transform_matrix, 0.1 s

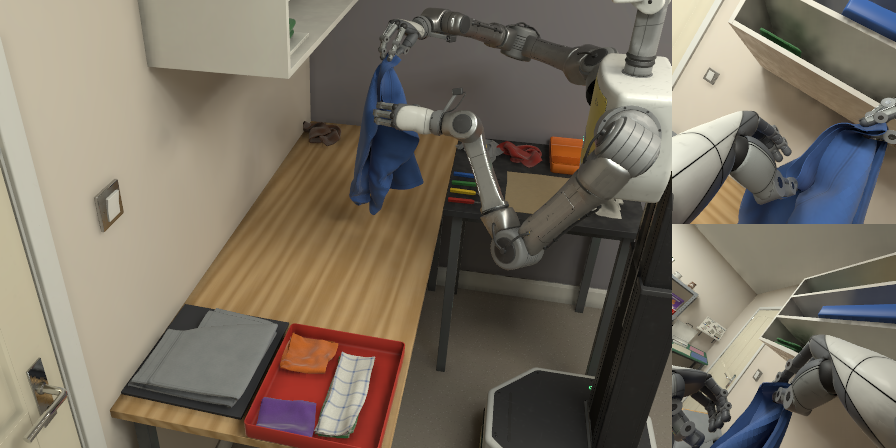R 666 -140 602, 39 66 -64, 33 55 76, 0, tips 17 42 134, 26 56 136, 2 53 135, -11 44 128. L 651 -62 481, 65 -71 -26, -76 -60 -25, 32, tips 15 -27 134, 25 -75 135, 6 -75 135, -11 -76 132. Base. Camera 378 1663 1195, 20 -83 -53, -97 -24 0
right matrix: -0.861 0.328 0.388 0.666 0.509 0.554 0.659 -0.140 0.001 0.765 -0.644 0.602; gripper: 0.000; thumb: 0.017 0.042 0.134; index: 0.026 0.056 0.136; middle: 0.002 0.053 0.135; ring: -0.011 0.044 0.128
left matrix: -0.022 -0.758 0.652 0.651 -0.356 -0.603 -0.714 -0.062 0.934 -0.248 -0.256 0.481; gripper: 0.032; thumb: 0.015 -0.027 0.134; index: 0.025 -0.075 0.135; middle: 0.006 -0.075 0.135; ring: -0.011 -0.076 0.132
base: 0.000 0.000 0.000

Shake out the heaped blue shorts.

right matrix: -0.861 0.327 0.389 0.666 0.508 0.556 0.658 -0.140 -0.001 0.764 -0.645 0.603; thumb: 0.023 0.084 0.109; index: 0.018 0.028 0.121; middle: 0.006 0.041 0.128; ring: -0.011 0.047 0.129
left matrix: -0.013 -0.759 0.651 0.655 -0.351 -0.606 -0.714 -0.066 0.936 -0.238 -0.258 0.480; thumb: 0.015 -0.026 0.134
